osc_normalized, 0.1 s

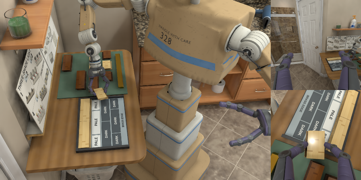R 298 -319 74, 22 35 -91, 92 -39 7, 43, tips 0 -30 145, 0 30 146. L 371 376 467, 65 -76 -7, -76 -65 2, 126, tips 0 75 146, 0 -74 147. Base. Camera 952 497 1119, -54 -46 -71, -66 75 1

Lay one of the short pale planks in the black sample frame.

[0.053, 0.016, -0.021, -0.010, -0.020, -0.138, 0.55, 0.000, 0.000, 0.000, 0.000, 0.000, 0.000, 0.000, 0.000, 0.000, 0.000, 0.000, 0.000, -1.00, 0.000, 0.000, 0.000, 0.000, 0.000, 0.000, 0.000, 0.000, 0.000]
